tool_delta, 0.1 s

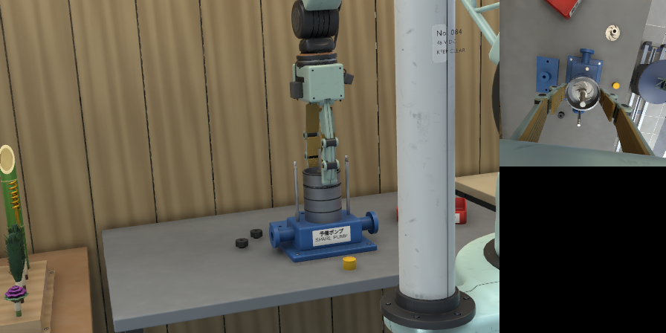R 141 351 1524, 0 100 0, 25 0 -97, 85. Camera 536, -1 21 98, 100 6 0

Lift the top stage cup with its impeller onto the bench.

R500500468500500500490
